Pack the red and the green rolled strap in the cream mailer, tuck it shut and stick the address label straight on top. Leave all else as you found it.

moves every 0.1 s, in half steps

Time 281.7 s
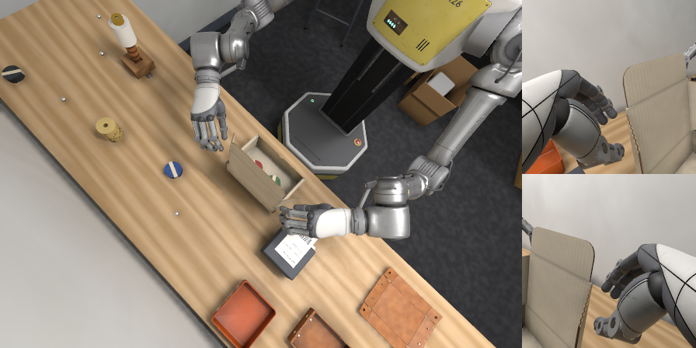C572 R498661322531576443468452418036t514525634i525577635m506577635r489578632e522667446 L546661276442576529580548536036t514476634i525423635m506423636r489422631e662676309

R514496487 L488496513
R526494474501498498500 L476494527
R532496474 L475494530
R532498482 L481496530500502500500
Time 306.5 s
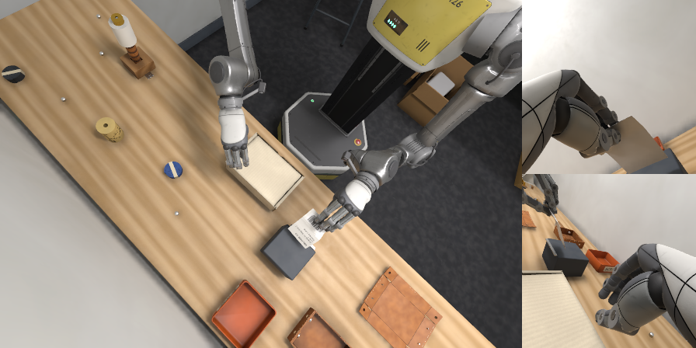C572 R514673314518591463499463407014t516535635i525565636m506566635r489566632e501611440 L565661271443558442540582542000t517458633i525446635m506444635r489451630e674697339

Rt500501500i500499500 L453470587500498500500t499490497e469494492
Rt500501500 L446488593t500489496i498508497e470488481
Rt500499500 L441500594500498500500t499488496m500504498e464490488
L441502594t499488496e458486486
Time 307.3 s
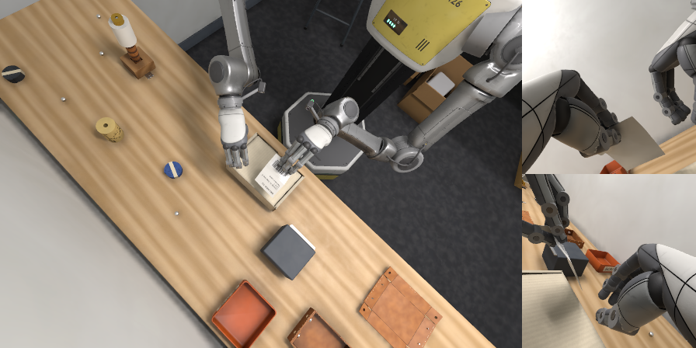C572 R513673314518591463499463407013t516536634i525564636m506565635r489566632e501611440 L540662309445557440539582542000t517458634i524447635m506445635r489451630e657691333

L463510550t499488496e459474476
L477506531t499488496e472484488
L489504516t499488496e486494498
Lt498488496
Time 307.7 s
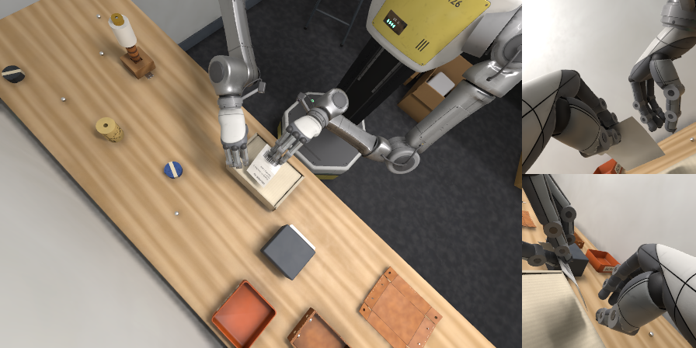C572 R513673314518591463499463407013t516536634i525564636m506565635r489566632e501611440 L535664315444557440539582542000t517458634i524447635m506445635r489451630e651687330

Lt498488496
Lt498488496
Lt498488495
Lt498488495
L504498499t498488496i499507497
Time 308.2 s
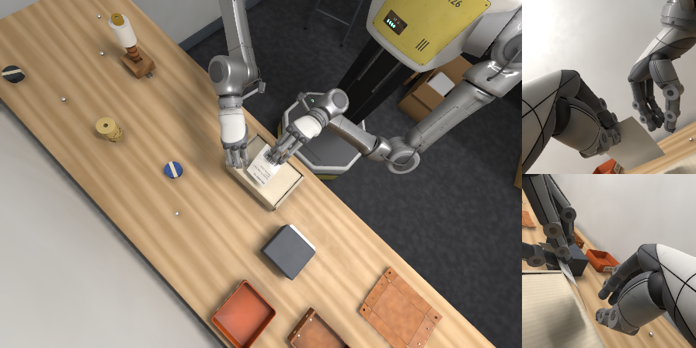C572 R513673314518591463499463407013t516536634i525564636m506565635r489566632e501611440 L535664315444558440539582542000t517458633i524447635m506445635r489451630e651687330

L505498497t498488496
Lt498488496
Lt497488496
Lt497488496
Lt497488496
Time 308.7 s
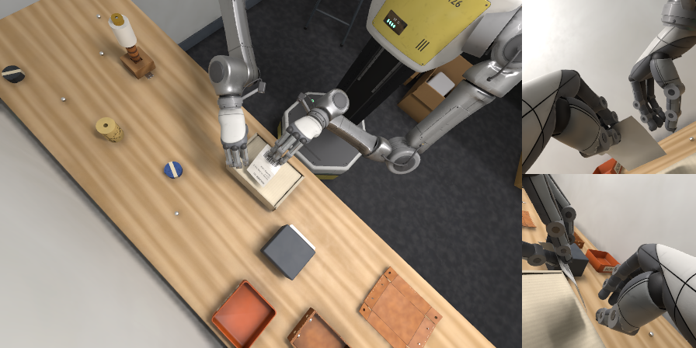C572 R513673314518591463499463407013t516536634i525564636m506565635r489566632e501611440 L535664314444558440539582542000t517458634i525447635m506445635r489451630e652687330

L502508501501496502500t497489496
L501526502503490505500t497489496
L505540505503488505500t497489496
L509542511503490503500t497488496
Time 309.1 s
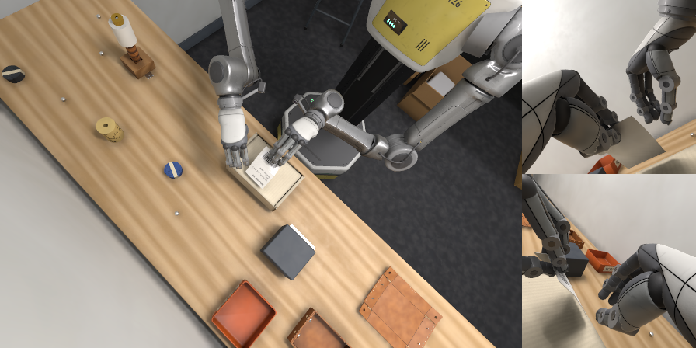C572 R513673314518591463499463407013t516536634i525564636m506565635r489566632e501611440 L536669315446557438535582546000t517458634i525447635m506445635r489451630e651689334

L515538514501494502500t497488496
R504498499 L518534517t497489496
L518532517t497489496e517508505
L517534515t497489496
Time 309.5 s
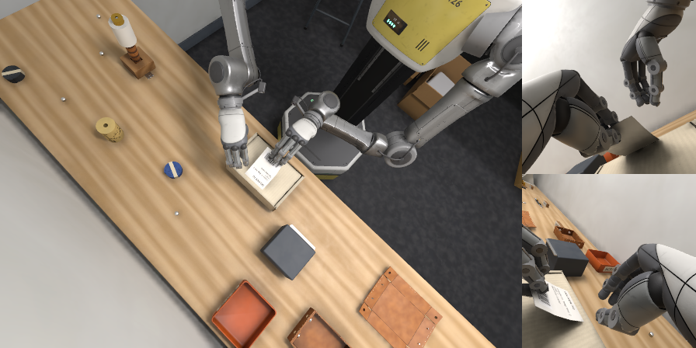C572 R514673314518591463499463407013t516536634i525564636m506565635r489566632e501611440 L539677318447557437533582547000t517458634i525447635m506445635r489451630e655692337

L513530512t496489496
L510526509t496489496
L509516506t496489496
L505506504t496489496
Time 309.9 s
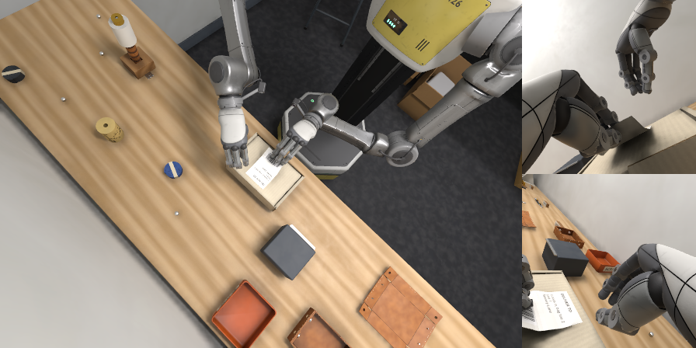C572 R513673314518591463499463407013t516536634i525564636m506565635r489566632e501611440 L540682320447557437533582547000t517458634i525447635m506445635r489451630e657694339

Lt496489496
Lt496489496
Lt496489496
R510502494 Lt496489496
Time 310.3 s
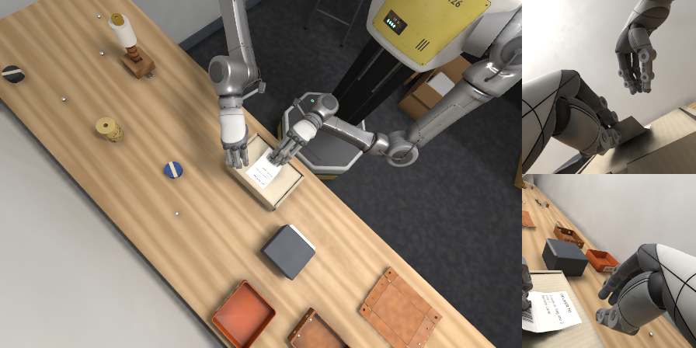C572 R513673314518591463499463407013t516536634i525564636m506565635r489566632e501611440 L541683320447557437533582547000t517458634i525447635m506445635r489451630e658694339

R522508481 Lt496489496
R537514464 Lt496489496
R549520451 Lt496489496
R551530452 Lt496489496
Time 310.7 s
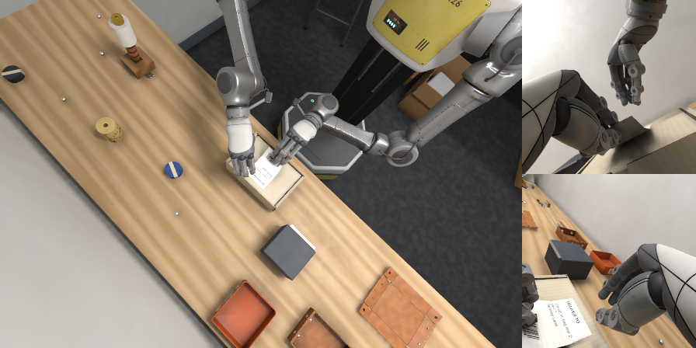C572 R520676307518591463499463407013t516536634i525564636m506565635r489566632e503618434 L541682320447557437533582547000t517458634i525447635m506445635r489451630e658694339

R542540462 Lt496489496
R525542476 Lt495489496
R513538491 Lt495489496
R504530499 Lt495489496
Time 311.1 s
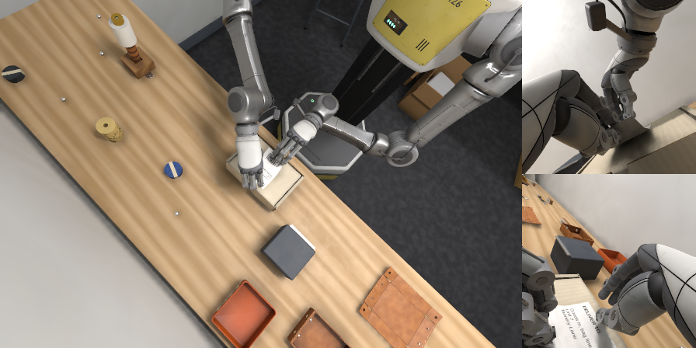C572 R525685301518591464499463407013t516536634i525564636m506565635r489566632e506629428 L541682320447557437533582547000t517458634i525447635m506445635r489451630e657694339

R504522501 Lt495489496
R509514506 Lt495489496
R518512517 Lt495488496
R522508518t499495502e500514515 Lt495488496
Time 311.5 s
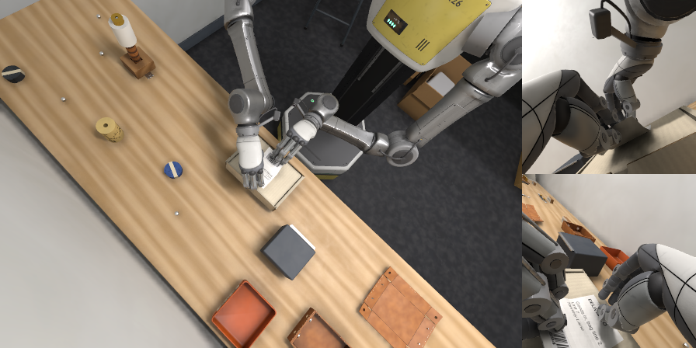C572 R527687303518591463499463407006t517542632i525564636m506565635r489566632e507632430 L541682320447557437533582547000t517458634i525447635m506445635r489451630e657694339

R515506512t498492503 Lt495489496
R504504501t498490503 Lt495489496
R492506490t498489503 Lt495488496i498507498
R489506487t498488503 Lt495488496
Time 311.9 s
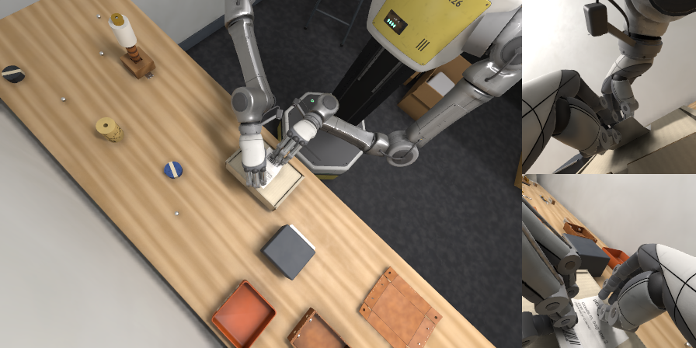C572 R528687303518591463499462407007t517542633i525564636m506565635r489566632e507632430 L541682320447557437533582547000t517458634i525446635m506445635r489451630e657694339

Rt498488503 Lt495488495
Rt498488503 Lt494489495
Rt498487503 Lt494489495
Lt494488496
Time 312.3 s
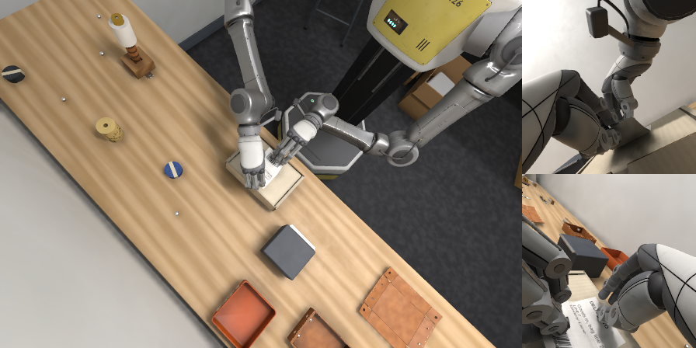C572 R527687302518591463499463407009t517540634i525564636m506565635r489566632e507631429 L541682320447557437533582547000t517458633i525447635m506445635r489451630e657694339

Rt498486502 L501498498505500495500t497494498i499503499m500502499
L499496496514500487500t500499500i500499500m500499500
Rt497485502 L496494493522500481500t500501500r500499500
L494494492525500478500i500499500m500499500e470494510
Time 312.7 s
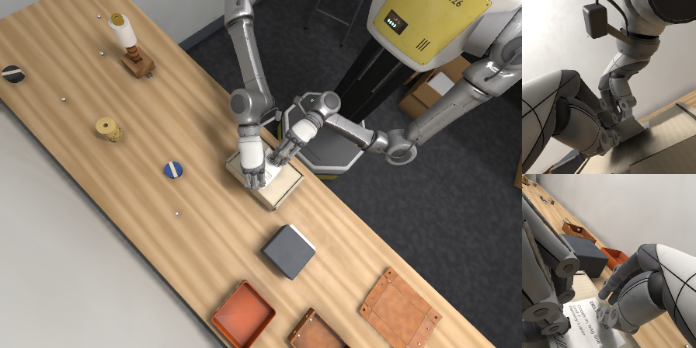C572 R527687302518591463499462407010t517539633i525564636m506565635r489566632e507631429 L540682320452567443539575554000t517460634i525447635m506444635r489450630e655694341

Rt497485503 L496496493525500476500t500501500i501495501m500499500r500498500e465488499
Rt497484503 L497498495527500476500i501493502m500498500r500498500e463480484
L497500495528500474500t499504499i501491500m500495500r500494500e462472471
Rt497483503 L499502498526500474500t499508500i500486501m500491501r500488501e461468467
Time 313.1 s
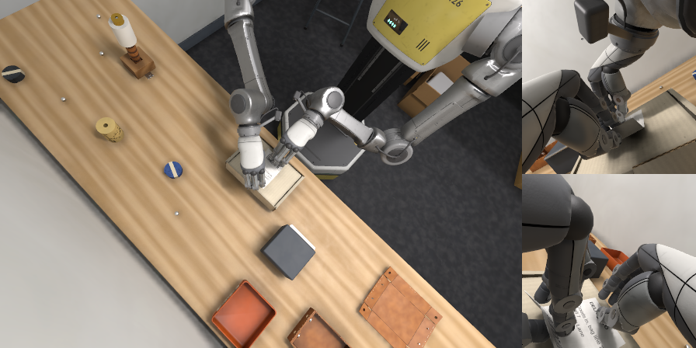C572 R527687302518591463499462407010t517538634i525564636m506565635r489566632e507631429 L540683319466584458551555567003t517461634i525443636m506441635r489447630e648690338

L501502498522500479500t498510500i500490499m500492500r500488501e467472470
Rt497483503 L502500501516500486500t499508500m500495500r500490501e477478477
L504498501509500490500t499506500e487484480
Rt497482503 L505498504e495488482
